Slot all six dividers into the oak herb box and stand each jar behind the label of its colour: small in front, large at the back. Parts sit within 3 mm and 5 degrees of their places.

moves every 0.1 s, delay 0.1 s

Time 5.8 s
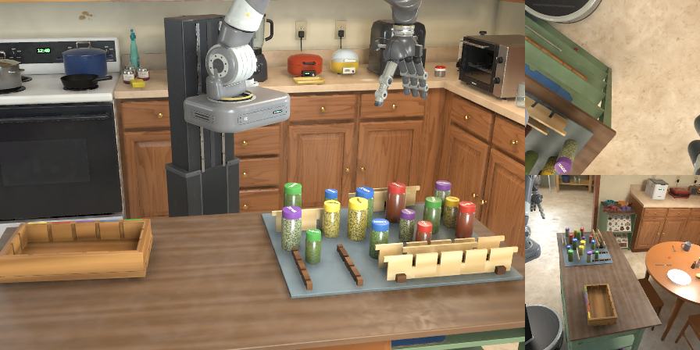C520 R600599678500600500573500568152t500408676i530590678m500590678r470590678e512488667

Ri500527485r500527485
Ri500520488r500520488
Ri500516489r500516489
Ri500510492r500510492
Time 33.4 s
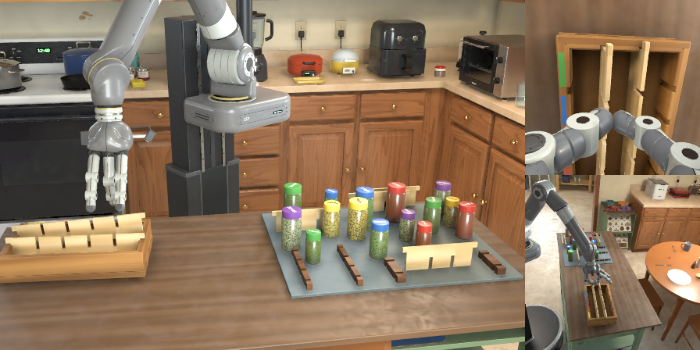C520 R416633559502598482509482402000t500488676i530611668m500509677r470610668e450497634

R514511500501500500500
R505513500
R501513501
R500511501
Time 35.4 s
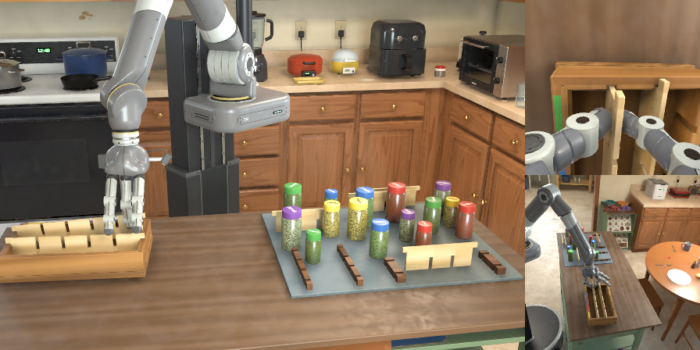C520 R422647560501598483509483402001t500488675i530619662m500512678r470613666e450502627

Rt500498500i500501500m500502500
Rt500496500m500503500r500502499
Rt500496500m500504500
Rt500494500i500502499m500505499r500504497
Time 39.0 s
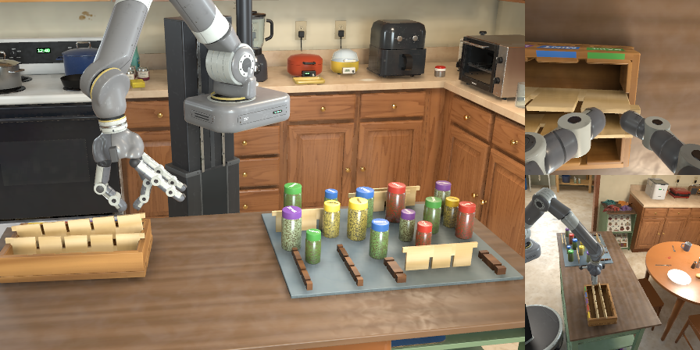C520 R423637559510599501599490509011t500482675i530622660m500517678r470622660e437504631

R501507500t500504500m500496500
R501507500t500504500m500496500
R502508501m500496500
R503510501501500500500t500503501m500496500
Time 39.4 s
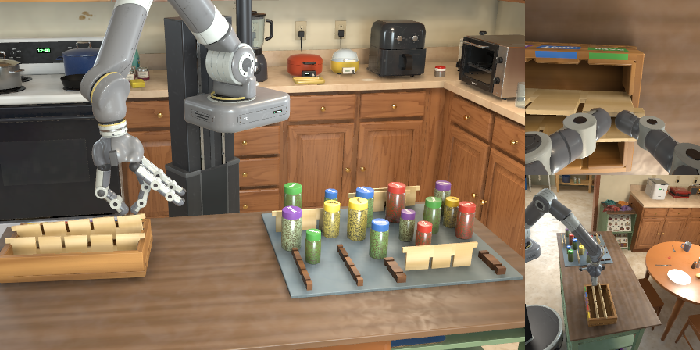C520 R422639559510600500599490509002t500487675i530621660m500512678r470621660e436505630

R502512500m500496500
R500507499t500504500m500496500
R500505501500500501500t500507497i500502498m500489495r500502498
R500505501t500515493i500499501m500476488r500498501
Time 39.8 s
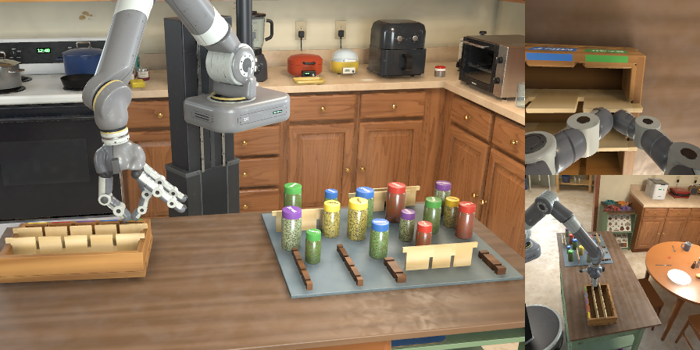C520 R423643559510600501599490509000t500489676i530621660m500509678r470621660e436507628

R501506500t500521489i500495504m500467481r500495504
R500506500i500493506r500493505
Rt500517491i500491507m500473484r500493505
Rt500510495i500492506m500481490r500491506
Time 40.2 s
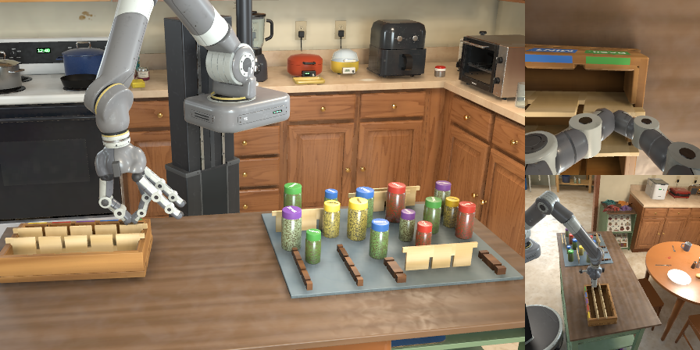C520 R423645559509600501599491509000t500491675i530616665m500507677r470611668e436508627

R501503500500500500500t500504497i500489507m500490495r500492505
Rt500498500m500499499r500497502
Rt500498500i500498501r500506496
R500500500t500495501i500507496m500503500r500510494
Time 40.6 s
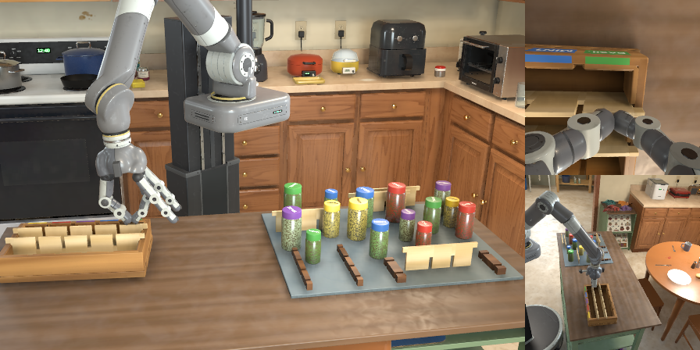C520 R423645559508600501599492509000t500490674i530603673m500509677r470600675e436508627

R500496500t500489501i500513491m500509501r500516489
R500488500t500485501i500512492m500514501r500521484
R502481501i500510492
R510477503500501500500t500493500i500509493m500506500r500509492
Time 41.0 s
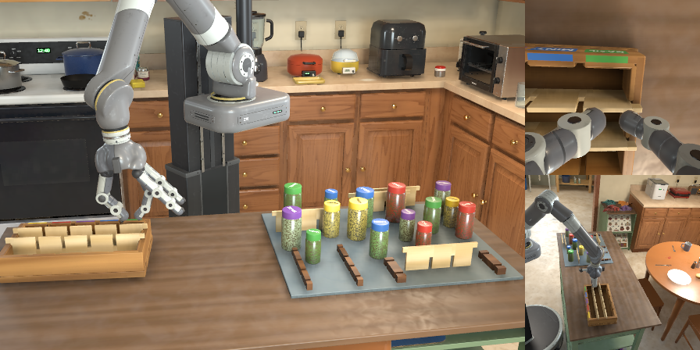C520 R423641559509600501599491509016t500479675i530616664m500519678r470618663e437507628

R521476505500504500500t500498501i500505496r500504496
R538480509499510500500m500499500r500503497
R552485513499515500500t500501501i500505496r500503497
R560490516499520500500i500504496
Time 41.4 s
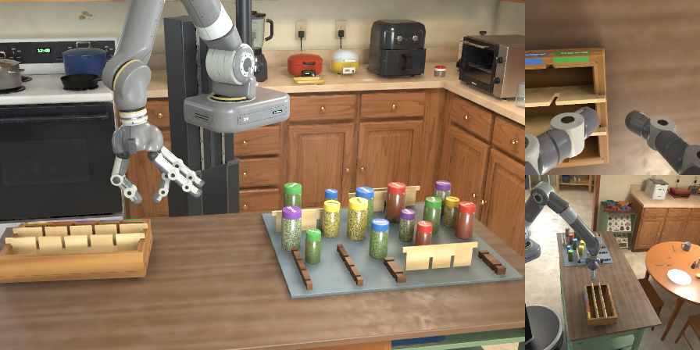C520 R436632562509600499600491498024t500475676i530621660m500522678r470621660e444499634

R562494517498524499500t500501500
R560497516498527500500t500501500i500503497
R558499516498528500500t500501500i500505496m500499500r500503497
R554500514498527500500i500503497
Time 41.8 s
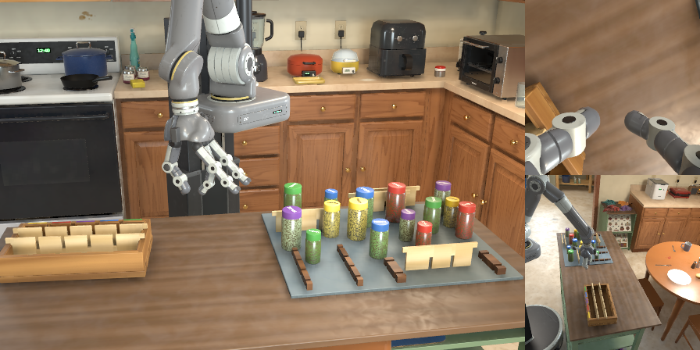C520 R463630569506600493592491461022t500476676i530621660m500522678r470620661e460490642

R548500512498525500500t500501500i500503497
R545501512498524500500i500501499r500503497
R544501512499523500500
R545501511499522501500r500503497
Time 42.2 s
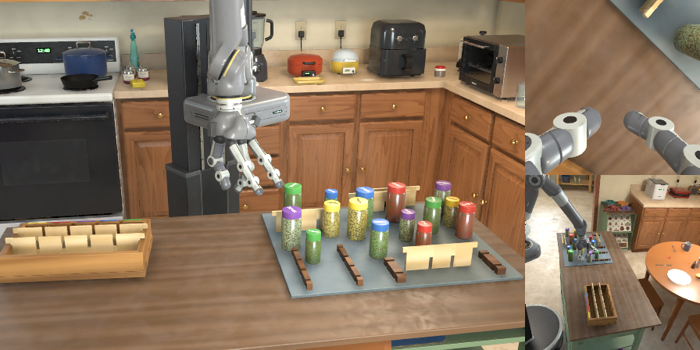C520 R484630575502599488570490429021t500477676i530625657m500521678r470618663e474487647

R546501511499522501500r500503497
R547501512499522501500
R548501512499521501500
R551503513499520502500
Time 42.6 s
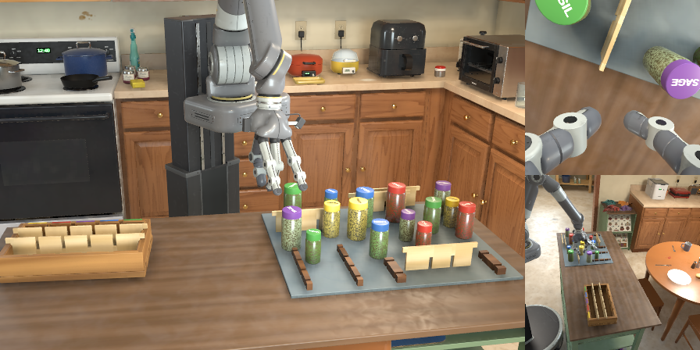C520 R505631580496599486542489410020t500477676i530625657m500521678r470616665e485486650

R554504513499518502500r500506495
R548504512499514501500
R535504510500509500500
R522504506500505499500r500505496e509504495
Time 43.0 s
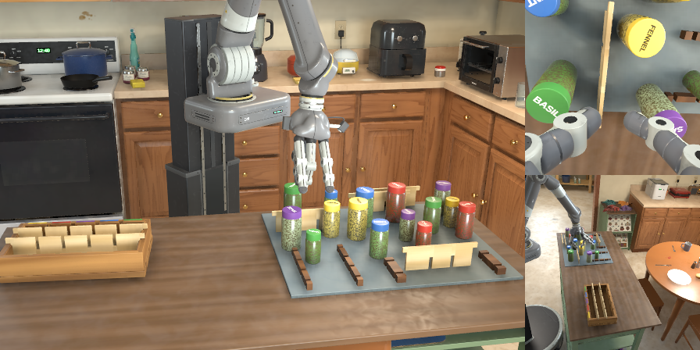C520 R526632586490599487519489402020t500477676i530625657m500521678r470618663e498488650

R513505503500503499500r500505496e504503495
R506504501r500505496
Rr500504496
hold
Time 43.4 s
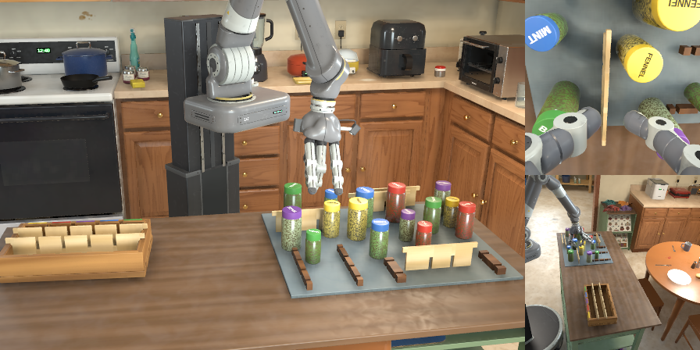C520 R531634587490599487515489402020t500477676i530625657m500521678r470622659e501490648

hold
hold
R500506500
R499514500
